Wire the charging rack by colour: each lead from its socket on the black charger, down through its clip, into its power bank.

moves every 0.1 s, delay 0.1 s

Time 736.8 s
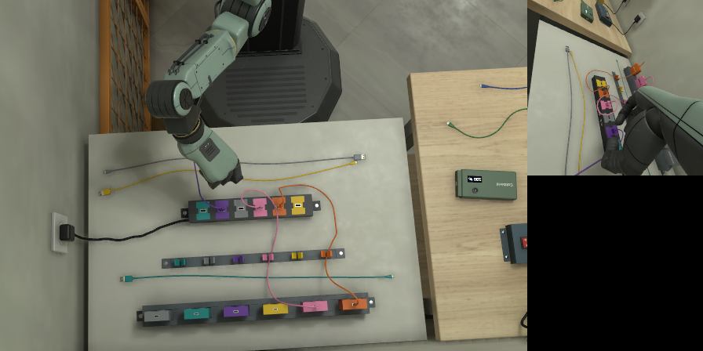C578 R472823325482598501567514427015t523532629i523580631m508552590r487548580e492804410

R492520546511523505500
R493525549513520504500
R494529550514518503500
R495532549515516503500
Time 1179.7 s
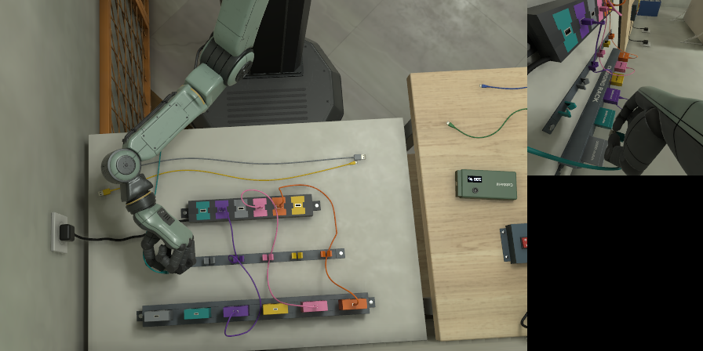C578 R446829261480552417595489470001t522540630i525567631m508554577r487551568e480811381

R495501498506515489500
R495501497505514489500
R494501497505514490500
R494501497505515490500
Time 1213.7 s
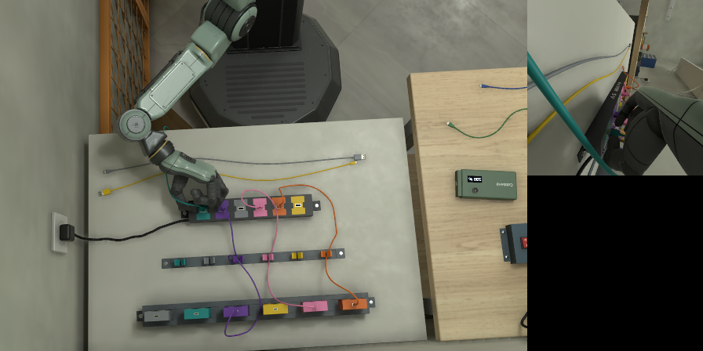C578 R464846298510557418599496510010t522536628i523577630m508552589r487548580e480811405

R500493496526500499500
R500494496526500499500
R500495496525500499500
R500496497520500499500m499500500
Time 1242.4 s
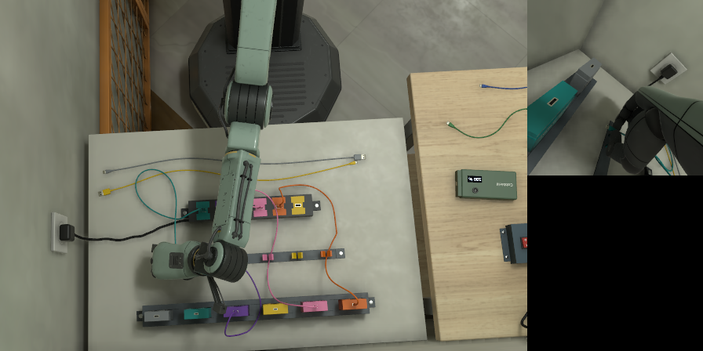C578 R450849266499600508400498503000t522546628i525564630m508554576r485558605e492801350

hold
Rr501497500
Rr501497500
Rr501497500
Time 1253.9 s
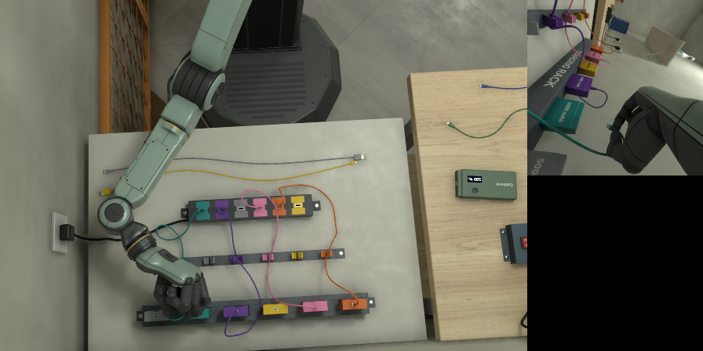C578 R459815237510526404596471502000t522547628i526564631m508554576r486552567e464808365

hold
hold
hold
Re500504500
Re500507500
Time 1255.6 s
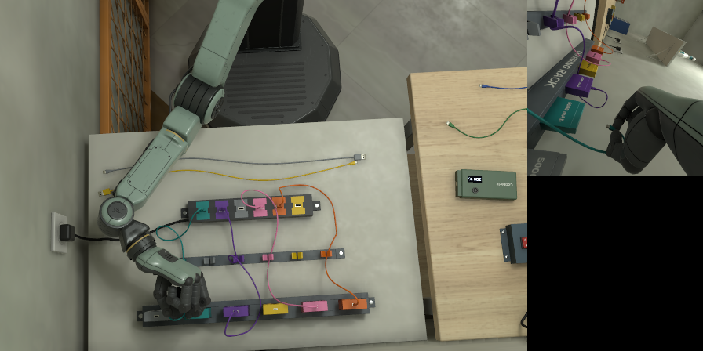C578 R459815237510526404596471502000t522547628i526564631m508554576r486552567e463827362

Re499509498
hold
R500501500e500504499
hold
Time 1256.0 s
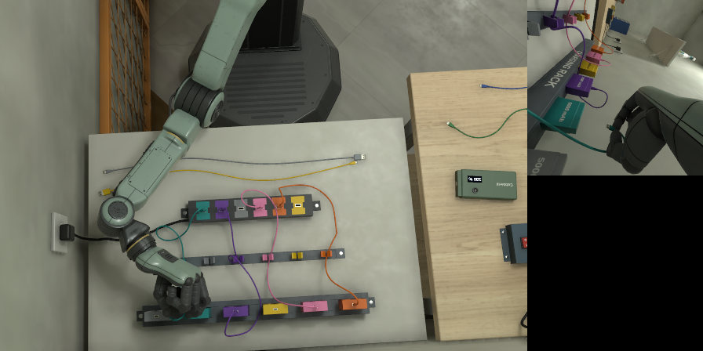C578 R459815236510526404596471502000t522547628i526564631m508554576r486552567e462830361

hold
hold
hold
R502503500496499501500
R504507499492497502500
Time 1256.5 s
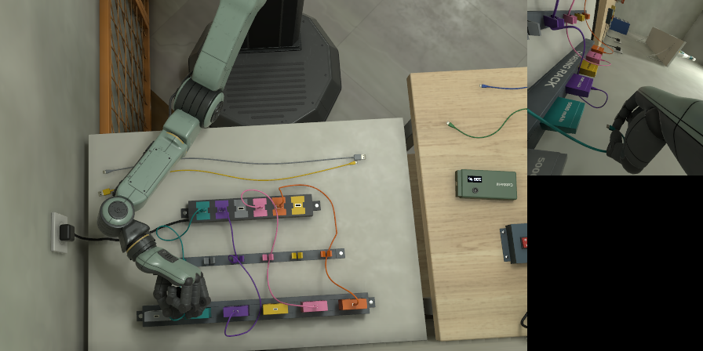C578 R460815237510524403596471503000t522547628i526564631m508554576r486552567e462830361

R506512499488495503500
R508515499484493504500
R508516499484494504500
R506514499487495503500
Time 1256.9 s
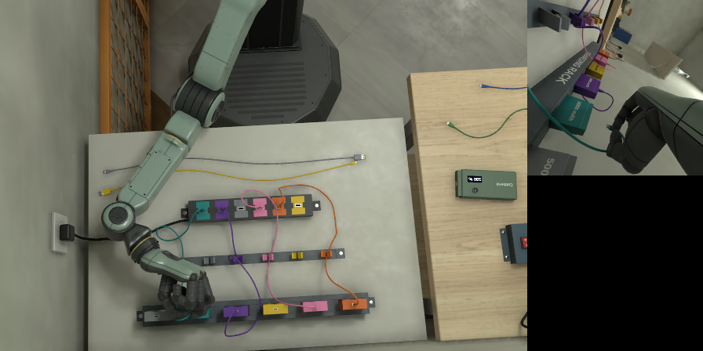C578 R463820236518504402596479517000t522547628i526564631m508554576r486552567e463831361

R504511499492496502500
R502508500
R500506500
R500505500
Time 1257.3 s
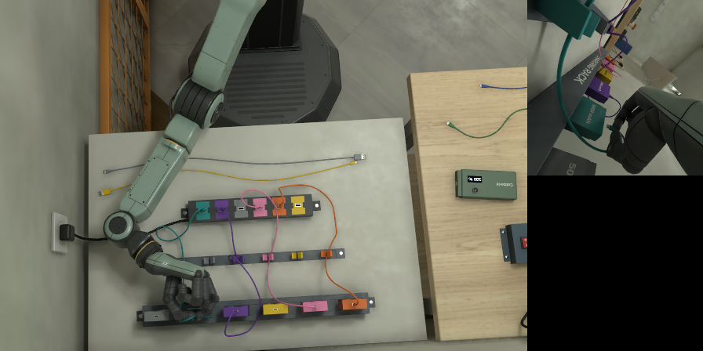C578 R464824236521497402596482522000t522547628i526564631m508554576r486552567e462829360

hold
hold
hold
R500501500
R500501500501500500500
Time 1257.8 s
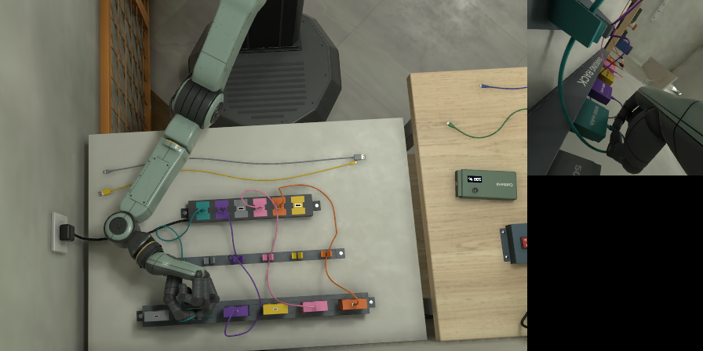C578 R464825236521497402596482522000t522547628i526564631m508554576r486552567e462829360

R500501500502500500500
R500501499503500500500
R500501499
R500501500502500500500
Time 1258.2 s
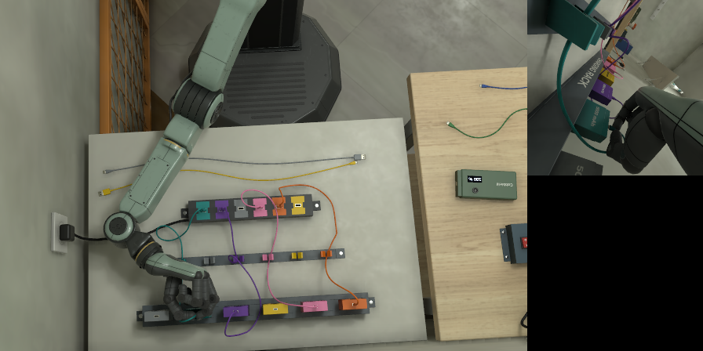C578 R464826235521501402596481521000t522547628i526564631m508554576r486552567e462828360

R500501500
hold
hold
R500501500
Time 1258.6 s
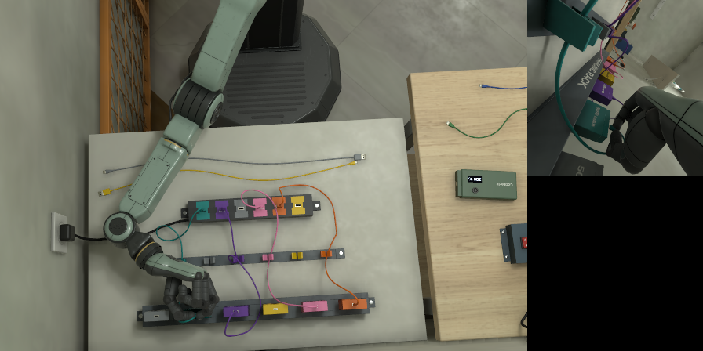C578 R464826235521502402596481521000t522547628i526564631m508554576r486552567e462828360

R500502500
hold
R500502500
hold
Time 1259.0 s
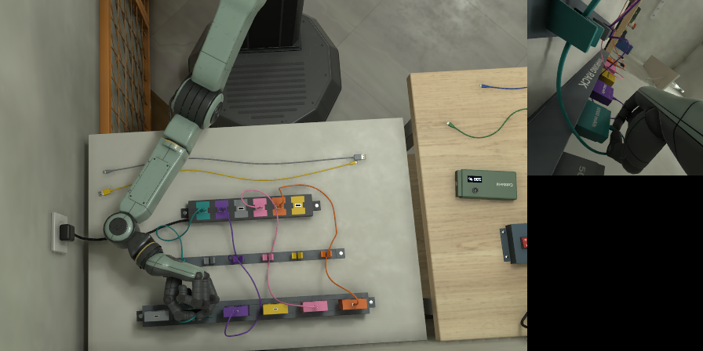C578 R464826235521502402596481521000t522547628i526564631m508554576r486552567e462828360

R500502500
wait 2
R500502500501500500500t502509495i501490494
R500502501502500500500t502510495i501489494
R500501501503500500500
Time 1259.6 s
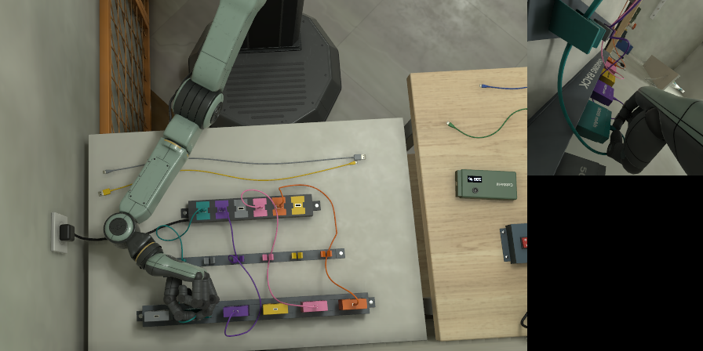C578 R464827235521503402596481521000t521547628i525564631m508554576r486552567e462828360

R500502500503500500500t503511495
R500502500503500500500
R500502500503500500500
R500502501503500500500
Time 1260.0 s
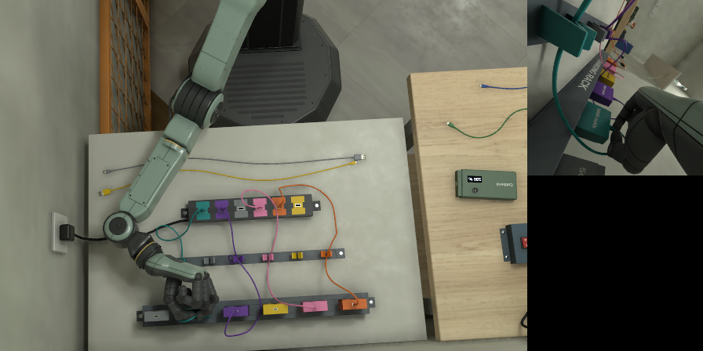C578 R464827235521507403596480519000t521547628i525564631m508554576r486552567e462828360

R501502501503500500500i503488493
R500503500
hold
hold
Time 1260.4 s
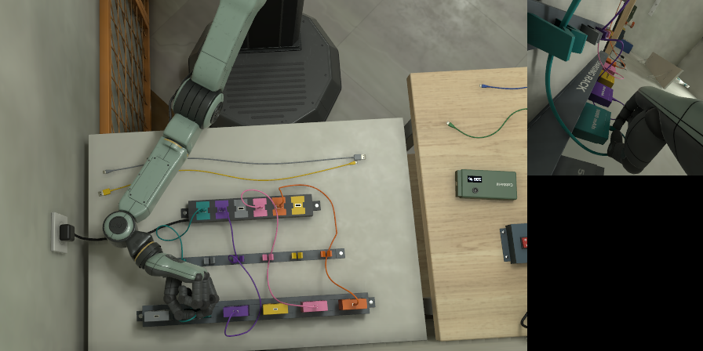C578 R464827235521510403596479519000t521547628i525564631m508554576r486552567e462828360

R500503500501500500500
hold
R500503501502500499500
R500503501503500499500
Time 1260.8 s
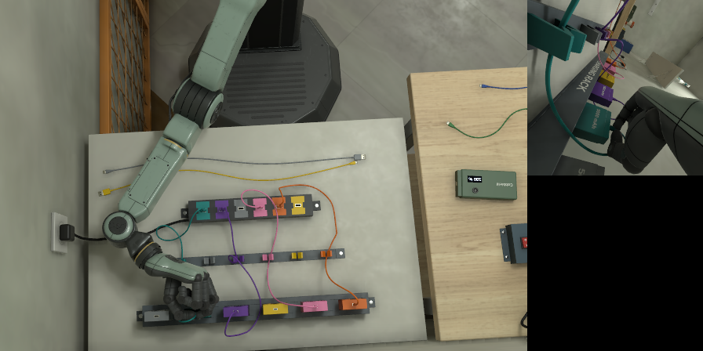C578 R464827235521511403596479519000t521547628i525564631m508554576r486552567e462828360

hold
R500504500502499499500
R500504500502499499500
R500504500502500500500
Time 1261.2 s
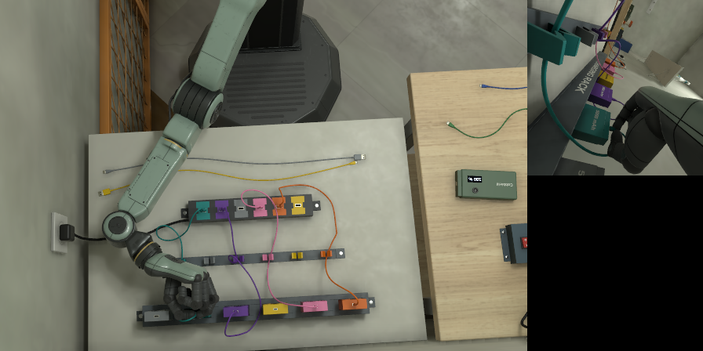C578 R464827236522514404595477519000t520548628i525564631m508554576r486552567e462827359

hold
hold
hold
R500504500501500499500t504512494i503487492
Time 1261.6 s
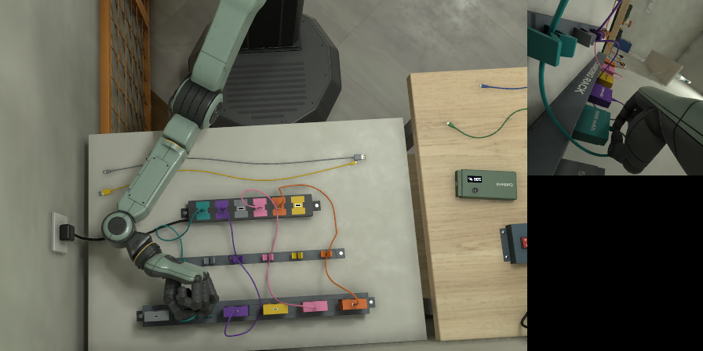C578 R464827236522515404596477518000t520548628i525564631m508554576r486552567e462827359

Ri503486492
R499504500502500499500t504513493
R499505500502500499500
R499505500502500499500
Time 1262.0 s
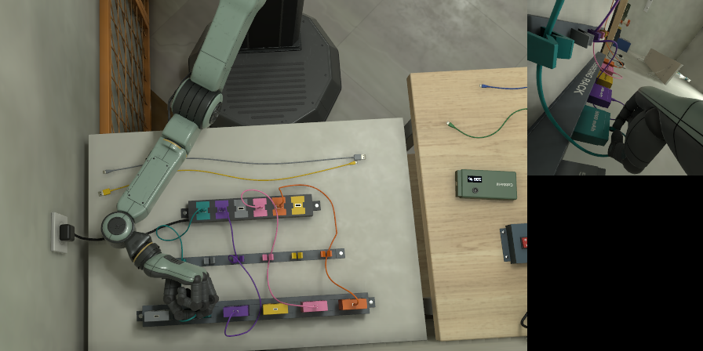C578 R464828236522517404595475518000t520548628i525564631m508554576r486552567e462827359

R500505500502500499500
hold
hold
R499504500
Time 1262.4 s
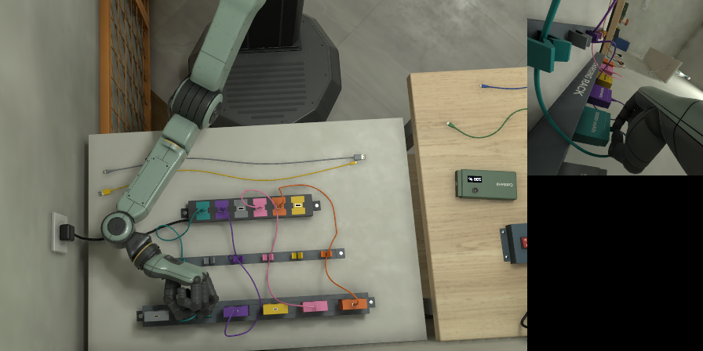C578 R464828236522518404595474517000t520548627i525564631m508554576r486552567e462827359

hold
hold
hold
R500505500501500500500
R500506500502500500500
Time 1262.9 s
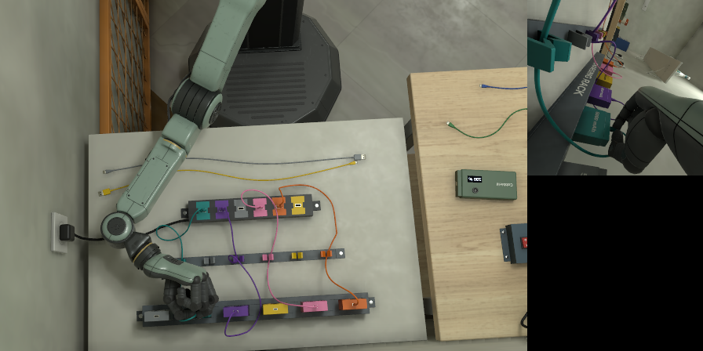C578 R464828236522519404595474517000t520548627i525564631m508554576r486552567e462826359

hold
R499506500501500500500
R499506500501500500500
hold
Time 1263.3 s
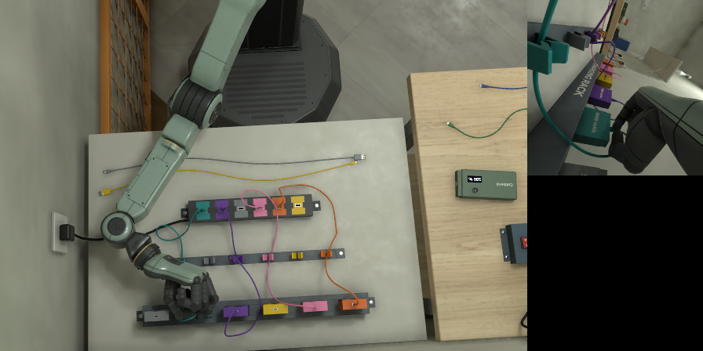C578 R464828236522521405595474517000t519548627i525564631m508554576r486552567e461826359

R500506500501500500500
hold
hold
R499506500501500500500
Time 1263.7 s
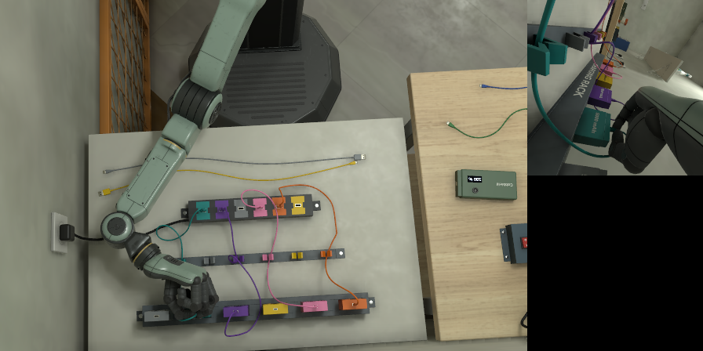C578 R464828236523521405595474517000t519548627i525564631m508554576r486552567e461826359

R499507500502500499500
R499507500502500499500
R499507500502500499500
R498507500501500498500
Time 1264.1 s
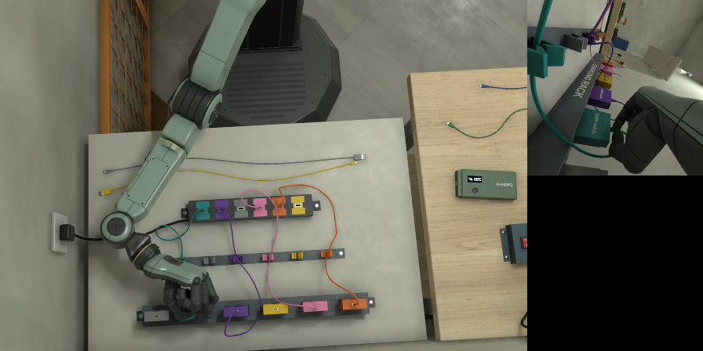C578 R464828236523523405595473516000t519549627i525564631m508554576r486552567e461826359

R498507501501500497500
R499507501501500499500
R500506501500500502500
R500505500500500504500
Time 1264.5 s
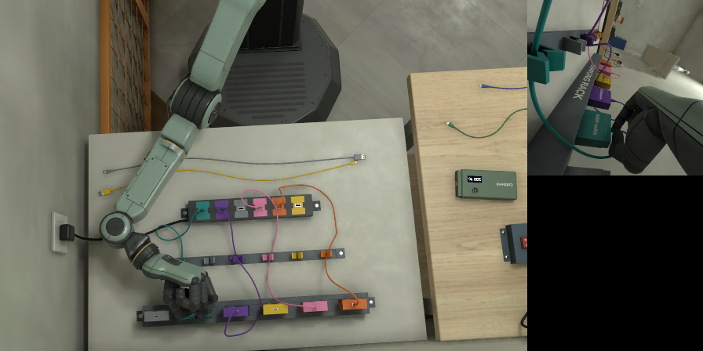C578 R464829236523524406594471516000t519549627i525564631m508554576r486552567e461826359

R500505499500500505500
R500505498
R500505498
R500505498500500498500
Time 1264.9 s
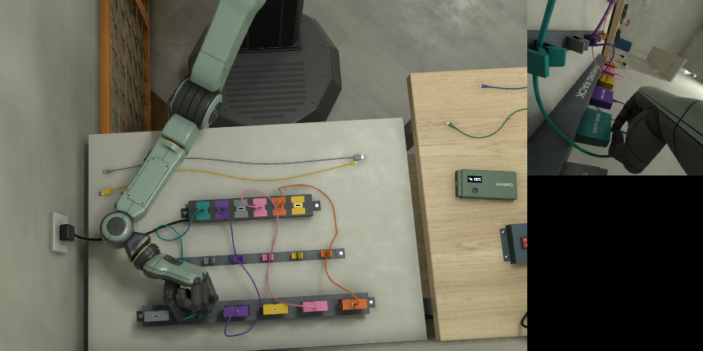C578 R464829236522525406596476516000t519549627i525564631m508554576r486552567e461825358

R500505498500500496500
R499505499500501495500
R499505500501501495500
hold
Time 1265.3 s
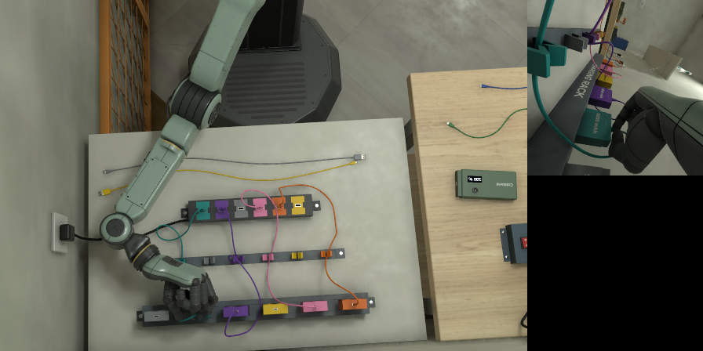C578 R464829236523523406594469515000t519549627i525564631m508554576r486552567e461826359

R500505501500500501500
R500505501499500503500
R500505500500500503500
hold
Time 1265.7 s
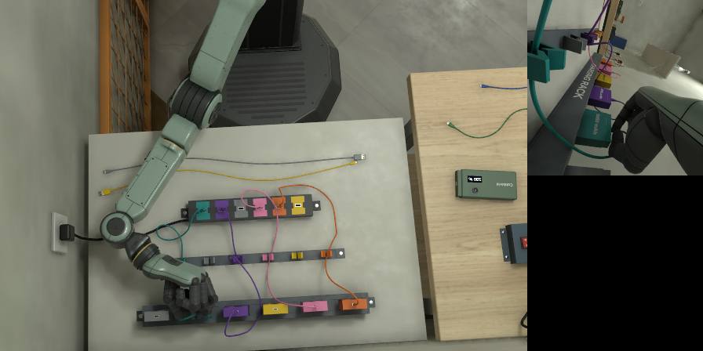C578 R464829236522524405595472515000t519549627i525564631m508554576r486552567e461826359

hold
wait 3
R500506499
hold
R500506499
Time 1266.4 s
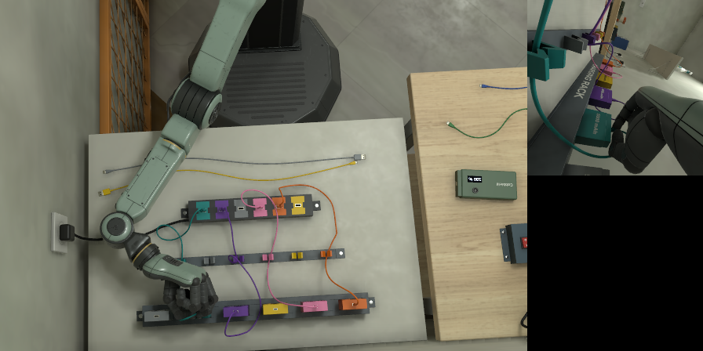C578 R464829236522524405595472515000t519549627i525564631m508554576r486552567e461826359

hold
hold
R500506499
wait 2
R500505499
R500504499
R500502500
R500501500
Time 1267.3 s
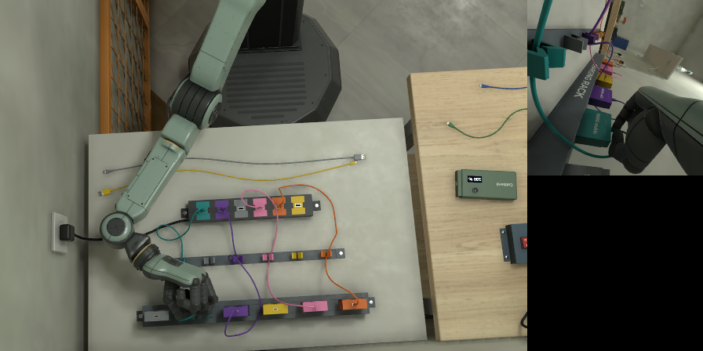C578 R464829236522524406595472515000t520549627i525564631m508554576r486552567e461826359

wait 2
Rt504510495i503488492m500500501r500499501
Rt503501499i501498496m500501504r500498505
Rt503491502i499508499m500499510r500497509
Rt503488502i499512500m500499508r500500508
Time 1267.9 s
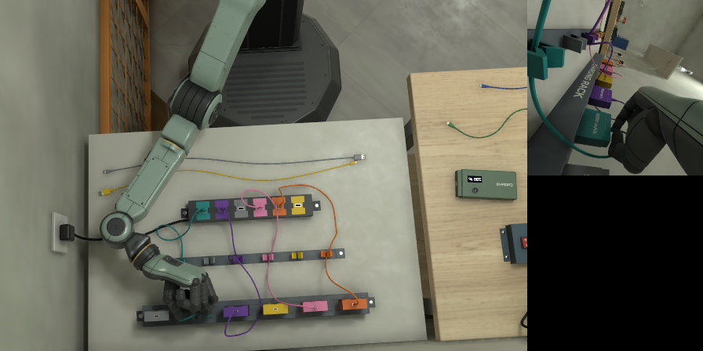C578 R464829236522524406595472515000t520548627i525565631m508554578r486550570e461826359

Rt502488502i498512500r500499507
Rt501491501i499507500m500500503r500499505
Ri500502500
Rt501496500i500499500m500500505
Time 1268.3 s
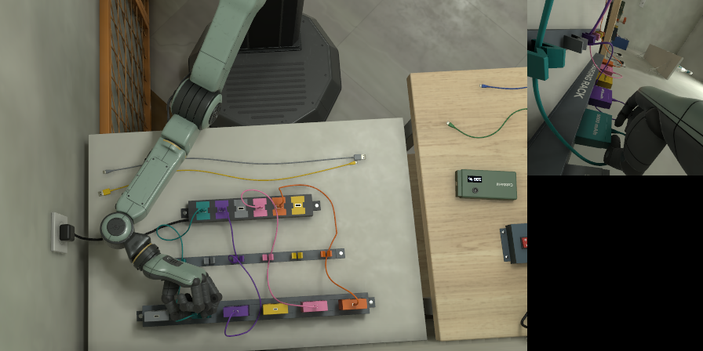C578 R464829236522524406595472515011t522535628i523578630m508553586r486549580e461826359

hold
Rm500500502
R499501501
R499500503501500501500t502499501
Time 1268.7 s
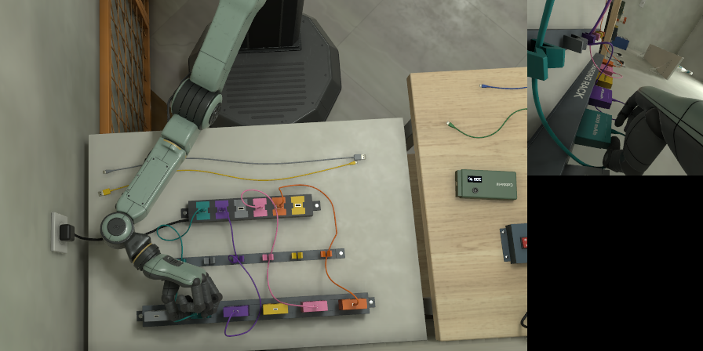C578 R464829236522524406595472515011t521534628i523577630m508553589r486548580e461826359

R498499507503500503500
R497497511506500505500
R497494514510500508500t502500501
R497491517513501512500t500501500
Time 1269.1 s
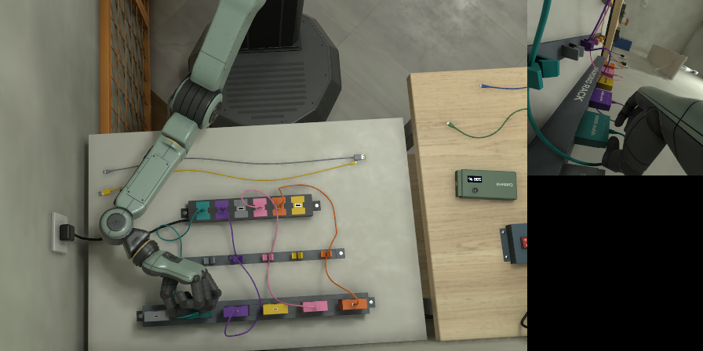C578 R463828240520532407596477513012t523534629i523577630m508553589r486548580e461828360

R497491516513502512500t499502500
R498493513511502510500
R498495508508501507500
hold
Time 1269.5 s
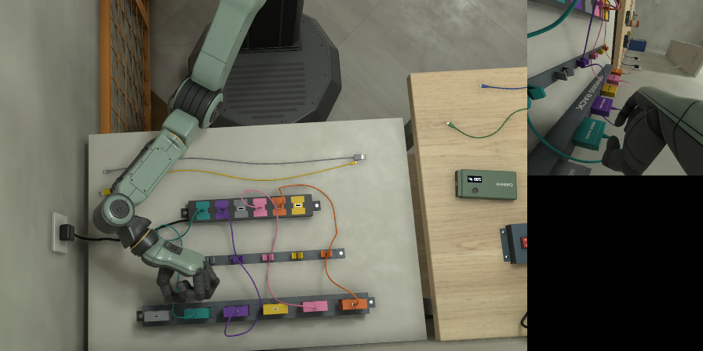C578 R461826247510552415599492508010t523535629i523577630m508553589r486548580e462828360

hold
hold
hold
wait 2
R500497500
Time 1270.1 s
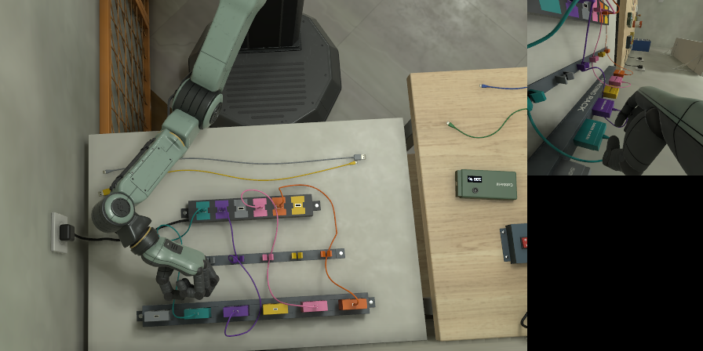C578 R461826247511552415599492508010t523535629i523577630m508553589r486548580e462827359

R500492500e500493500
R500487501e500486500
R500483501e500482501
R500480500e500480500
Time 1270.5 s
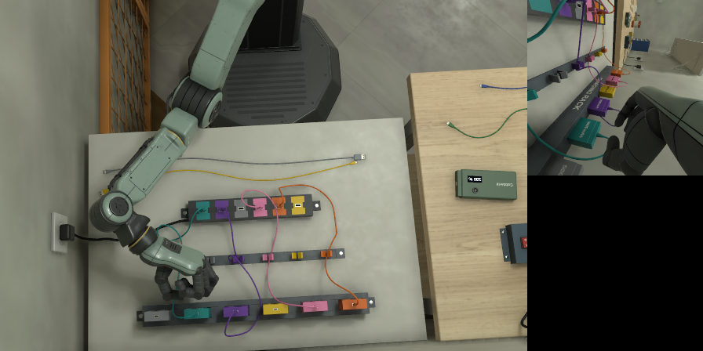C578 R461819247511552415599492508010t523535629i523577630m508553589r486548580e462822360

R500475500e499478499
R501475500e500478499
R501477500e500478499
R500479500e500479500
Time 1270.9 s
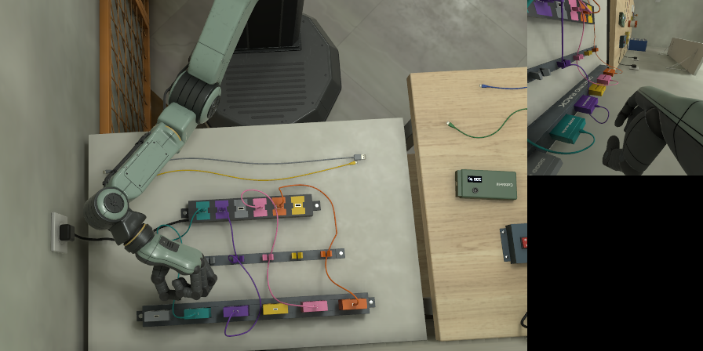C578 R461808247511552415599493508010t523535629i523577630m508553589r486548580e462812359

R500480500e500479500
R500480500e500479500
R500479500e500479500
R500478500e500479500
